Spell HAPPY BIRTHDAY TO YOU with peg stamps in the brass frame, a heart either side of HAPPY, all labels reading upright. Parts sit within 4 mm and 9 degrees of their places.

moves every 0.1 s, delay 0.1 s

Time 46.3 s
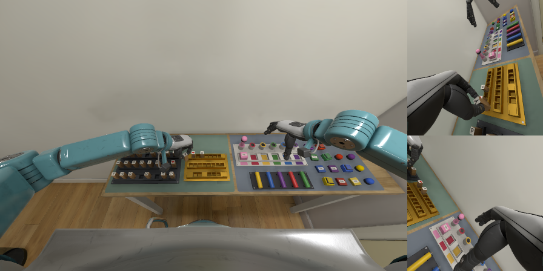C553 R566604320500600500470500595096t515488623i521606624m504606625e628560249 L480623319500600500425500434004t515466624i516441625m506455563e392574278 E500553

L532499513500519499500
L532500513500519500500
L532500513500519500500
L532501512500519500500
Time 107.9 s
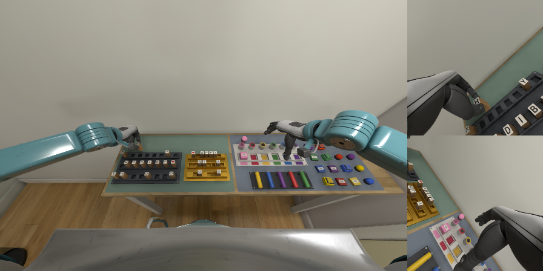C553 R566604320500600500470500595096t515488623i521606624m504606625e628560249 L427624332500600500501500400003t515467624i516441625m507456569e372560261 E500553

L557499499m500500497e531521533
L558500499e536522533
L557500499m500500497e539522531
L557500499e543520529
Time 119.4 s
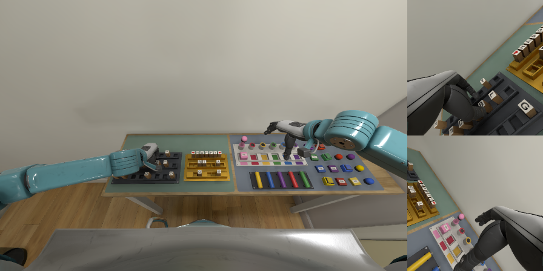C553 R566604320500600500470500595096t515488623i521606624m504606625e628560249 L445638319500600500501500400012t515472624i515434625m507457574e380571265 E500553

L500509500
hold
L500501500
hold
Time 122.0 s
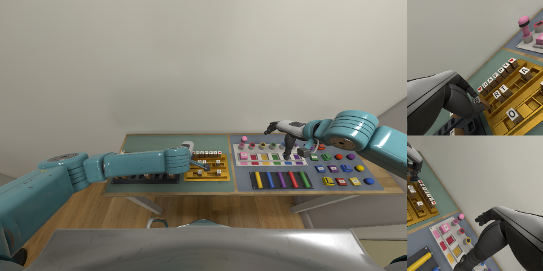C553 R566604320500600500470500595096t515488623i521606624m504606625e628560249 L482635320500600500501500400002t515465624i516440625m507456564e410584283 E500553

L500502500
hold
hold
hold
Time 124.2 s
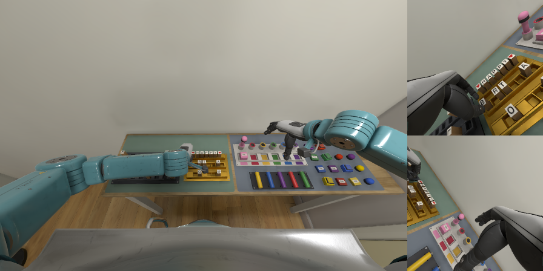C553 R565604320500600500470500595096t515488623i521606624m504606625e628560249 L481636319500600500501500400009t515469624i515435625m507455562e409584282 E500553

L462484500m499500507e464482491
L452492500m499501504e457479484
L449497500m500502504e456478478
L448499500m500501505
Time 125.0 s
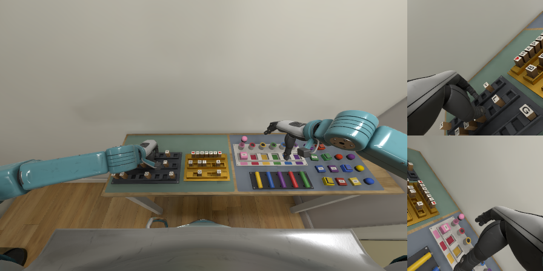C553 R566604320500600500470500595096t515488623i521606624m504606625e628560249 L443631319500600500501500400011t515471624i515435625m506457573e379568266 E500553

L479520500
L491520500
L497516500
L500511500
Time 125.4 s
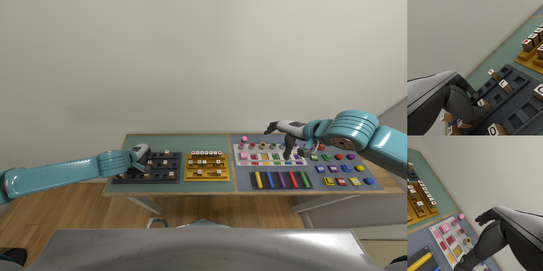C553 R566604320500600500470500595096t515488623i521606624m504606625e628560249 L435639319500600500501500400011t515471624i515435625m506457574e375566260 E500553

L501508500
hold
hold
L500500500
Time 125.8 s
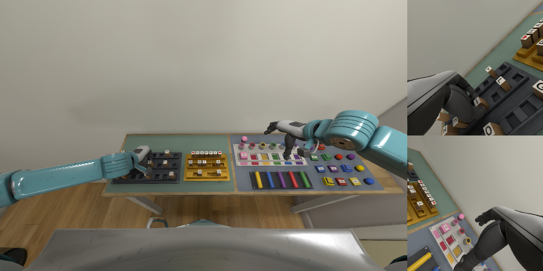C553 R566604320500600500470500595096t515488623i521606624m504606625e628560249 L436642319500600500501500400011t515471624i515435625m506457574e376568260 E500553

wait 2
Lt500495500i500504500
L500501500
L500500500i500504500e500497503
L500498500t500496500i500504500
L500493500t500500499i500501500
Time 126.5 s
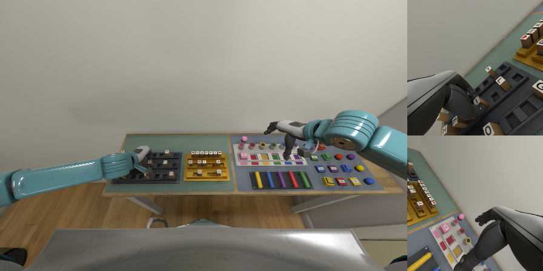C553 R566604320500600500470500595096t515488623i521606624m504606625e628560249 L436642319500600500501500400005t515467624i516438625m506457574e376568260 E500553

L500487500t500495498i500505498
L500475500t501490497i502509497m500500497
L502466500t501487496i502512496
L513464500m500500497
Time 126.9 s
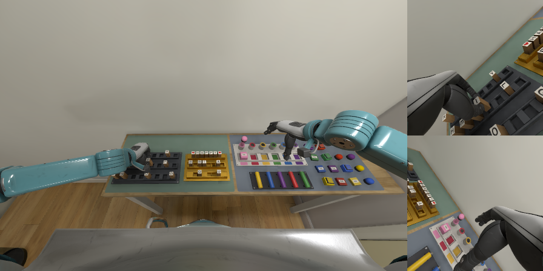C553 R566604320500600500470500595096t515488623i521606624m504606625e628560249 L436634319500600500501500400003t515466624i516440625m506456572e374565260 E500553

L528469500m500500497
L543480501m500500497
L552491501t501489497m500500497e534521537
L557497501m500500497e543524539
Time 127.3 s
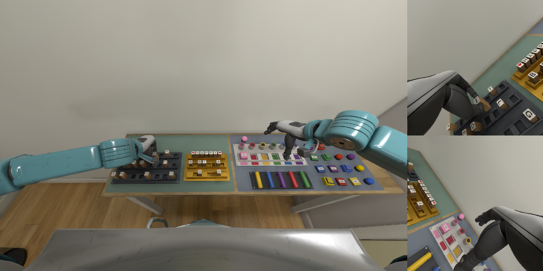C553 R566604320500600500470500595096t515488623i521606624m504606625e628560249 L449623319500600500501500400003t515465624i516440625m506456569e378566267 E500553

L559499501e549524536
L559501500m500500497e552522531
L557503500e553519525
L550510500m500500497e548517517
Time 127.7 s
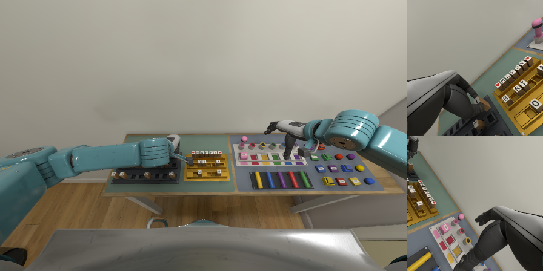C553 R566604320500600500470500595096t515488623i521606624m504606625e628560249 L473623319500600500501500400003t515465624i516440625m507456566e398575282 E500553

L542519500e540516509
L525526500e524514501
L510528500m500499499e510511495
L501522500
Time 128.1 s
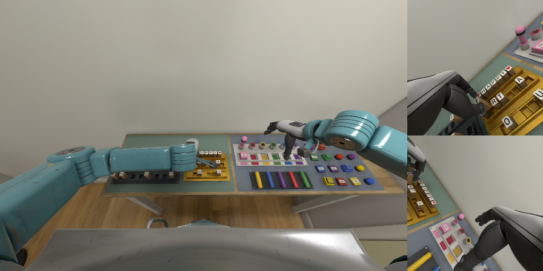C553 R565604320500600500470500595096t515488623i521606624m504606625e628560249 L488631319500600500501500400003t515465624i516440625m507456563e414582287 E500553

L499513500
L499506500
hold
hold
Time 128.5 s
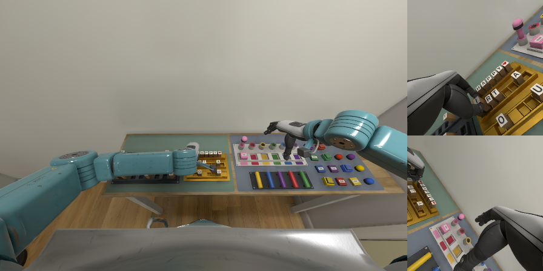C553 R566604320500600500470500595096t515488623i521606624m504606625e628560249 L488636320500600500501500400003t515465624i516440625m507455563e415584285 E500553

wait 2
L500503500
L499506500
L499509500
L499510500
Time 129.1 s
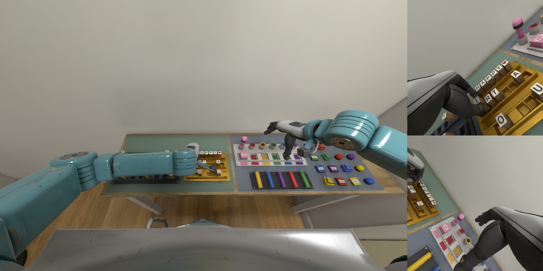C553 R566604320500600500470500595096t515488623i521606624m504606625e628560249 L488637320500600500501500400003t515465624i516440625m507455563e415585284 E500553

L500510500
L501508500
L500505500
hold
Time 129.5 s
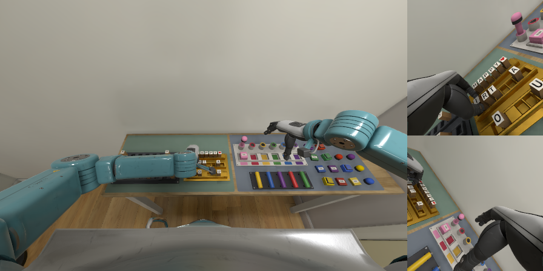C553 R566604320500600500470500595096t515488623i521606624m504606625e628560249 L488641320500600500501500400003t515465624i516440625m507455563e415586283 E500553

hold
hold
Lt501494498i501506498
L500501500t500501500i500501500
L500500500i500499500
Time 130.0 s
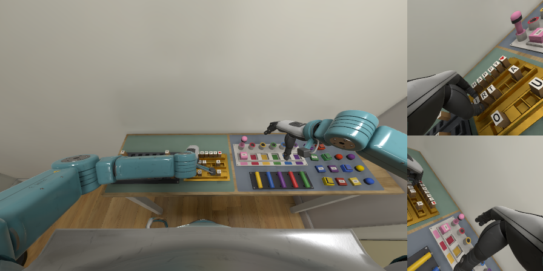C553 R566604320500600500470500595096t515488623i521606624m504606625e628560249 L487642320500600500501500400003t515466624i516440625m507455563e415586283 E500553

L500498500t500501500i500498500
L500494500t500502500i500498500
L499488500i500498500
L493479500t500502500e492490505
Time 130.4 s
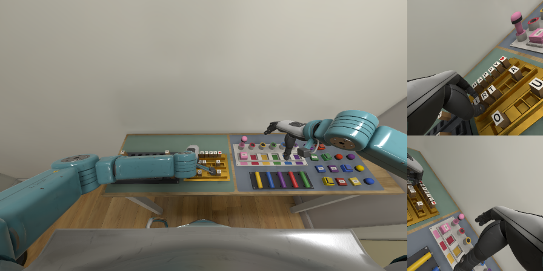C553 R566604320500600500470500595096t515488623i521606624m504606625e628560249 L487641320500600500501500400006t515468624i516437625m507455563e415586283 E500553

L484473500t500502500m500501504e483486505
L469478500t500502500i500499500e469485498
L455486500t500502500m500501508e457484488
L447493499e451481480
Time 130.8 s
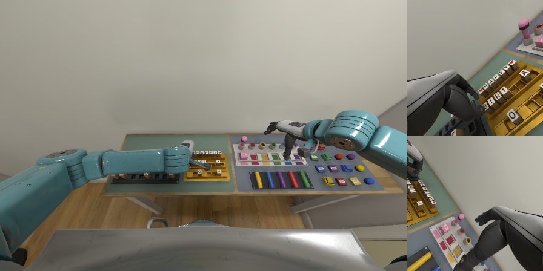C553 R565604320500600500470500595096t515488623i521606624m504606625e628560249 L480632319500600500501500400009t515470624i516436625m507456566e408581284 E500553

L444498499i499499500e451479475
L443501499m500500502e453477471
L443501500m500500502e456475469
L443500500e460473467
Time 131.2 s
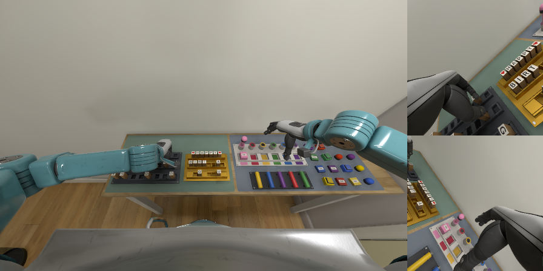C553 R566604320500600500470500595096t515488623i521606624m504606625e628560249 L458630319500600500501500400011t515471624i515435625m507457571e387573274 E500553

L443500499m499500502e465471466
L443500499
L444501499m500500502
L445503500
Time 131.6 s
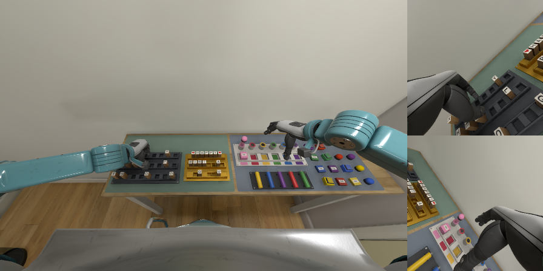C553 R566604320500600501470500595096t515488623i521606624m504606625e628560249 L434630319500600500501500400011t515471624i515434625m506457573e372560260 E500553

L448506501
L458513500
L471519499
L485521500
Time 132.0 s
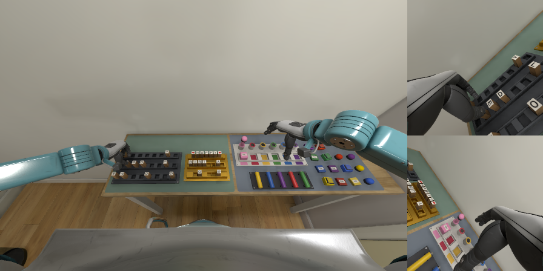C553 R566604320500600500470500595096t515488623i521606624m504606625e628560249 L413633319500600500501500400011t515471624i515434625m507457574e366552248 E500553

L495518500
L500513500
L501509500
L500505500
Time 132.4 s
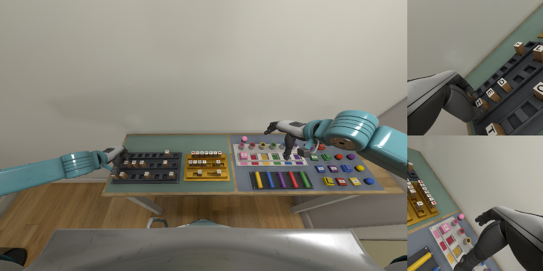C553 R566604320500600500470500595096t515488623i521606624m504606625e628560248 L409640318500600500501500400011t515471624i515434625m507457574e366554248 E500553

hold
hold
hold
Lt500496500i500505500
L500501501
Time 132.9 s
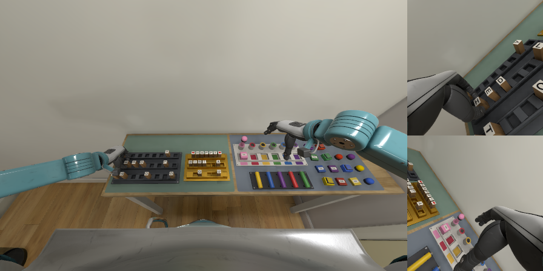C553 R566604320500600500470500595096t515488623i521606624m504606625e628560249 L409642318500600500501500400011t515471624i515434625m507457574e366554249 E500553

hold
L500499500t500497500i501505500
L500493499t500497500i501505500
L500487500t500499499i500503499
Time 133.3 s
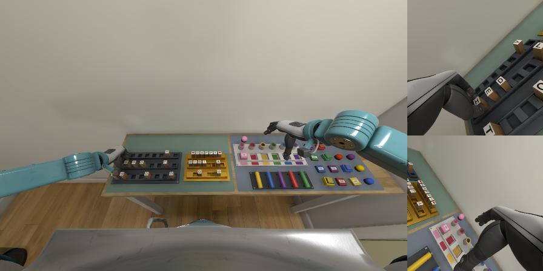C553 R566604320500600500470500595096t515488623i521606624m504606625e628560249 L409641318500600500501500400005t515468624i516439626m507457575e367555249 E500553

L500477500t501494498i501506497m500500498
L501468500t501488496i501510496m500500497
L511465500t502487496i502511496
L523467501m500500497
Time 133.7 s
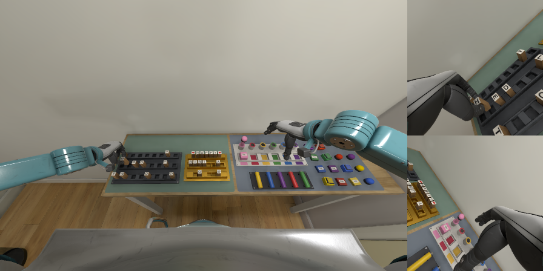C553 R566604320500600500470500595096t515488623i521606624m504606625e628560249 L409631319500600500501500400003t515467624i516441625m507457573e365550246 E500553

L537478501t501489497m500500497
L548489501m500500497e511516528
L554497500m500500497e517523536
L556499501
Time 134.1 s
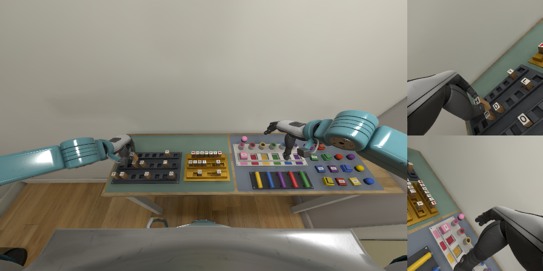C553 R566604320500600500470500595096t515488623i521606624m504606625e628560249 L426623319500600500501500400003t515467624i516441625m507457569e367552252 E500553

L557500500m500500497
L557500500
L557500500m500500497e539527539
L556500501e543524537
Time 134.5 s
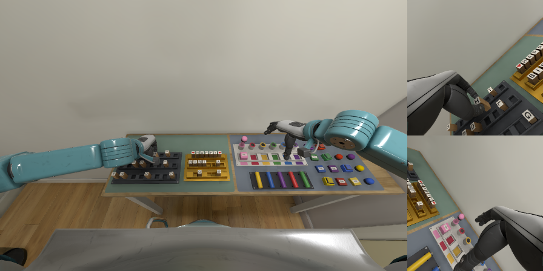C553 R566604320500600500470500595096t515488623i521606624m504606625e628560249 L450623319500600500501500400003t515467624i516441625m507456566e378565268 E500553

L556500501m500499497e547522534
L556500500e550520530
L556500500e552517526
L556500501e554515522
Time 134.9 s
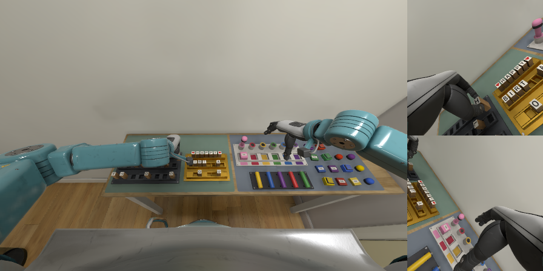C553 R566604320500600500470500595096t515488623i521606624m504606625e628560249 L473623319500600500501500400004t515467624i516441625m507456563e398574283 E500553

L556501501e554512518
L553504500e552510513
L546512500e545509506
L537520500
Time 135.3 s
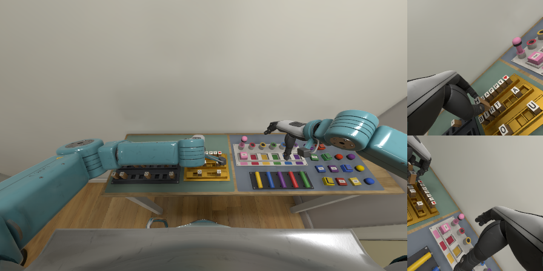C553 R565604320500600500470500595096t515488623i521606624m504606625e628560249 L496624320500600500501500400004t515467624i516441625m507455563e420579291 E500553

L522525500
L508527499
L500520500
L499512500
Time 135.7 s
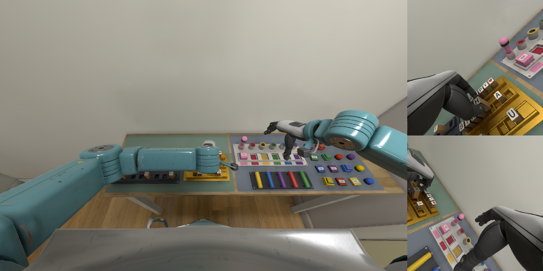C553 R566604320500600500470500595096t515488623i521606624m504606625e628560249 L504634320500600500501500400004t515467624i516441625m507455563e431584290 E500553

hold
L500502500
hold
hold
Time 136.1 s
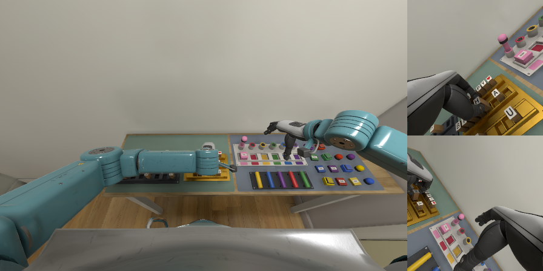C553 R566604320500600500470500595096t515488623i521606624m504606625e628560249 L504636320500600500501500400004t515467624i516441625m507455563e430585289 E500553

hold
L500502501
L499506501
L499509500
L500510500
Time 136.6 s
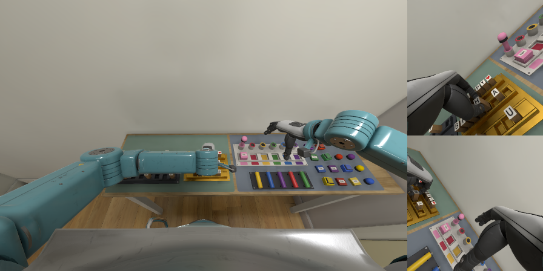C553 R566604320500600500470500595096t515488623i521606624m504606625e628560249 L503638320500600500501500400004t515467624i516441625m507455563e430585288 E500553

L500509500
L500508500
L500505500
Lt502489497
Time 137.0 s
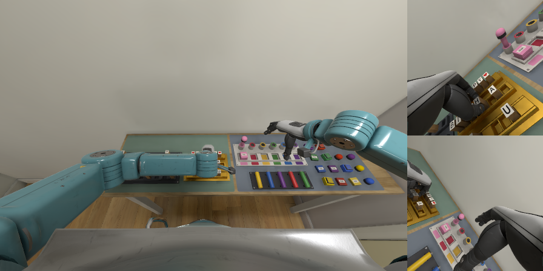C553 R566604320500600500470500595096t515488623i521606624m504606625e628560249 L503642320500600500501500400004t515467624i516441625m507455563e431587287 E500553

hold
hold
Lt501494498i501505498
L500501500t499500500i500501500
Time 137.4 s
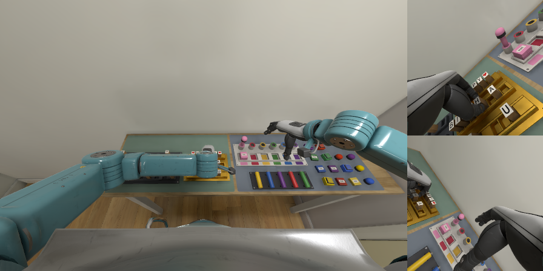C553 R566604320500600500470500595096t515488623i521606624m504606625e628560249 L503642320500600500501500400004t516467624i516441625m507455563e431587287 E500553

Lt500501500i500499500e500497503
L500499500t500502500i500499500
L500494500t500502500i500498500
L499488500i500498500
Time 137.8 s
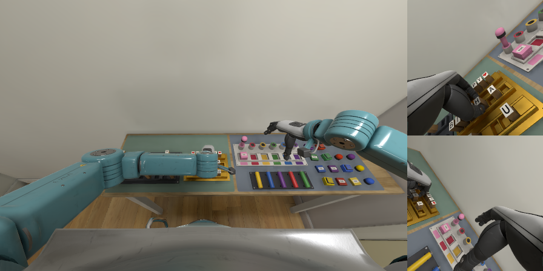C553 R566604320500600500470500595096t515488623i521606624m504606625e628560249 L503641320500600500501500400007t515469624i516439625m507455563e431586288 E500553

L493479500t500501500
L485473500t500501500i500498500m500500503
L470477500t500502500m500501504
L456486500i499498500m499501508e457489497
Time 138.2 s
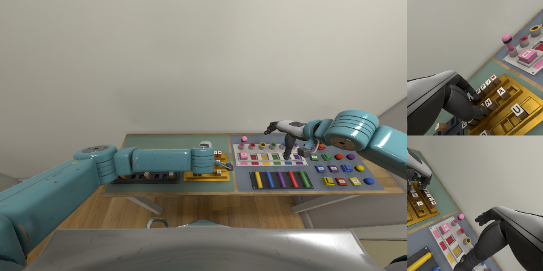C553 R565604320500600501470500595096t515488623i521606624m504606625e628560249 L499632320500600500501500400009t515470624i516437625m507456564e427584289 E500553

L447494500e448487491
L445498500e447486486
L444500499m500500502e447486481
L444500499m500500502e449483477
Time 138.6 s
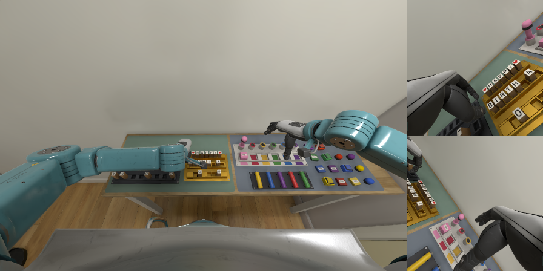C553 R566604320500600500470500595096t515488623i521606624m504606625e628560249 L477630320500600500501500400011t515471624i515435625m506457571e407579286 E500553

L444500500m500500502e451480473
L444500500m500500502e454477471
L444501499m500499502e457476468
L444501499e462474467
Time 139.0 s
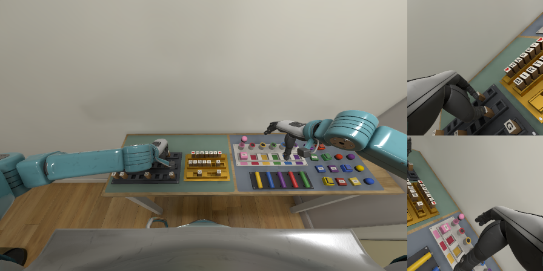C553 R566604320500600500470500595096t515488623i521606624m504606625e628560249 L454630319500600500501500400011t515471624i515435625m506457573e386571275 E500553

L446503499
L450506499
L460514500
L472520500
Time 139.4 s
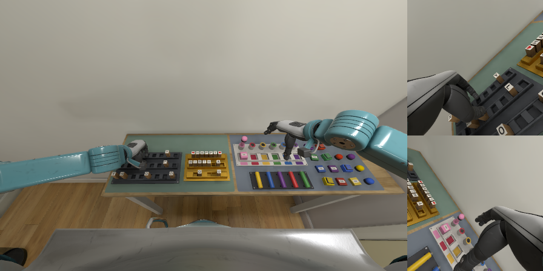C553 R566604320500600501470500595096t515488623i521606624m504606625e628560249 L432632319500600500501500400011t515471624i515435625m506456574e373560261 E500553

L486521500
L495518500
L500513500
L501509500
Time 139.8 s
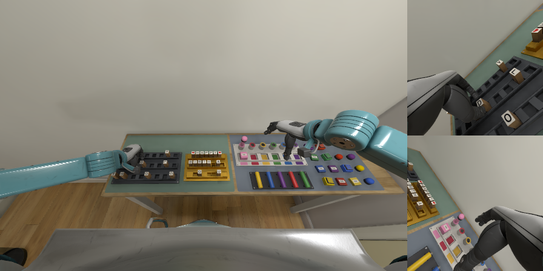C553 R566604320500600500470500595096t515488623i521606624m504606625e628560249 L426640319500600500501500400011t515471624i515435625m506456574e371560257 E500553

hold
hold
hold
L500501500t500496500i500504500
hold
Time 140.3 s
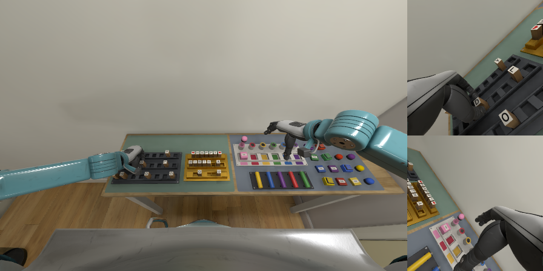C553 R566604320500600500470500595096t515488623i521606624m504606625e628560249 L427641319500600500501500400011t515471624i515435625m506456574e372562257 E500553

Li500504500
L500498500t500497500i501505500
L500494500t500497500
L500487500t500501500i500501500
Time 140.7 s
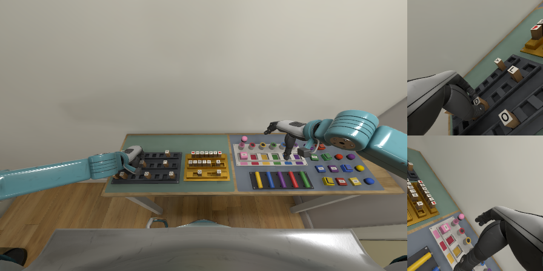C553 R566604320500600500470500595096t515488623i521606624m504606625e628560249 L427641319500600500501500400005t515468624i516439626m506456574e372562257 E500553

L500477500t500495498i500505498m500500499
L501468500t501490497i501509496m500500497
L510465500t501487496i502511496
L522467501m500500497e504495513
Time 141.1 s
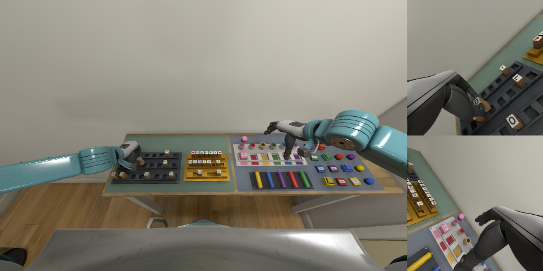C553 R566604320500600500470500595096t515488623i521606624m504606625e628560249 L427631319500600500501500400004t515467624i516441625m506456573e370558256 E500553

L537478501m500500497e513506526
L548489501i502511497m500500497
L555496500m500500497
L556499500
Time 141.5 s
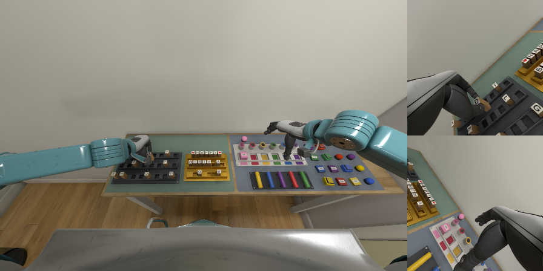C553 R566604320500600500470500595096t515488623i521606624m504606625e628560249 L444623319500600500501500400003t515467624i516441625m506456569e375560265 E500553

L556500500i501511496m500500497e543524537
L556500501e547521535
L556500501e550519531
L556500500m500500497e552517526
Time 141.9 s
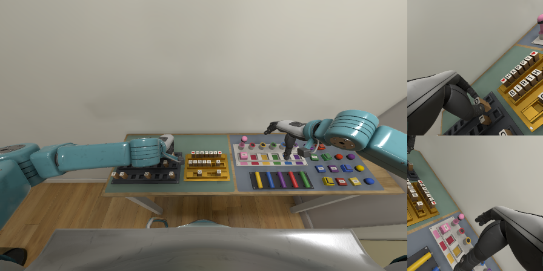C553 R566604320500600500470500595096t515488623i521606624m504606625e628560249 L467623319500600500501500400003t515467624i516441625m506456566e392570281 E500553

L556500500e554514523
L556500500e555511519
L555502501e554509514
L553504501e552507509
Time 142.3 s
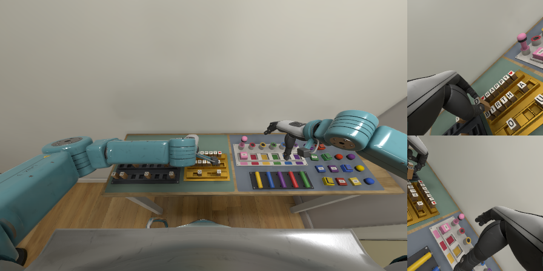C553 R566604320500600500470500595096t515488623i521606624m504606625e628560249 L491623320500600500501500400003t515467624i516441625m506456564e415577291 E500553

L546512500
L536520500
L521526500
L507526499
